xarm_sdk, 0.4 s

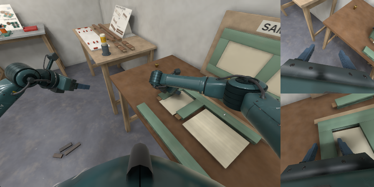R 613 -203 28, 40 -61 -68, -84 -54 -1, 66. L 525 285 141, 64 -30 -71, -43 -90 0, 81. Base. Head 0 45. Camera 111 0 489, 71 0 -70, 0 -100 0
right.set_servo_cartesian([613.4, -203.1, 28.2, -179.2, -47.0, -57.8])
right.set_gripper_position(512)
left.set_servo_cartesian([524.8, 285.0, 140.8, -179.9, -44.9, -25.5])
left.set_gripper_position(623)
base.move(0.0, 0.0, 0.0)
head.move(-0.1, 44.7)

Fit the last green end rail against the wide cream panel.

right.set_servo_cartesian([613.8, -209.1, 59.4, -178.9, -46.6, -55.2])
left.set_servo_cartesian([524.7, 285.1, 140.6, -179.8, -44.9, -25.5])
